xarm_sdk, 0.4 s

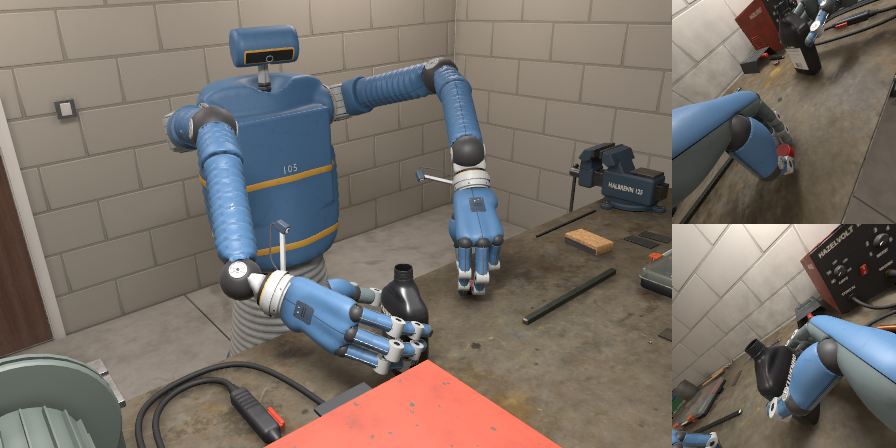R 1009 -291 1021, 27 90 -35, 96 -28 0, 110, tips 25 7 198, 36 143 200, 7 144 199, -22 142 193. L 886 29 933, 1 0 -100, -82 57 -1, 29, tips 27 -48 197, 42 -100 199, 11 -104 199, -19 -68 90. Camera 1693 -901 1594, -76 53 -38, 58 81 -5
right.set_servo_cartesian([1008.6, -291.2, 1020.7, 179.8, -69.8, 73.8])
right.set_gripper_position(608)
right.move_thumb(25.5, 7.5, 198.4)
right.move_index(36.4, 142.8, 199.8)
right.move_middle(6.6, 143.7, 199.2)
right.move_ring(-22.2, 142.2, 193.4)
left.set_servo_cartesian([885.9, 29.2, 932.8, -179.5, 0.1, -124.5])
left.set_gripper_position(159)
left.move_thumb(27.4, -47.6, 197.1)
left.move_index(41.6, -100.4, 199.2)
left.move_middle(11.2, -104.1, 199.3)
left.move_ring(-18.6, -68.1, 90.1)

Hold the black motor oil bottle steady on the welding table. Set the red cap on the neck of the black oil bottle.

right.set_servo_cartesian([1001.6, -282.0, 1036.4, 179.7, -69.8, 73.9])
right.set_gripper_position(525)
right.move_thumb(27.5, 34.6, 197.7)
right.move_index(36.7, 129.0, 200.1)
right.move_middle(7.1, 133.7, 198.4)
right.move_ring(-21.8, 137.5, 193.5)
left.set_servo_cartesian([884.2, 27.2, 982.7, -172.4, 3.4, -116.5])
left.set_gripper_position(72)
left.move_thumb(27.3, -70.2, 190.6)
left.move_index(40.1, -91.3, 196.2)
left.move_middle(10.1, -90.6, 194.3)
left.move_ring(-18.6, -68.7, 90.0)
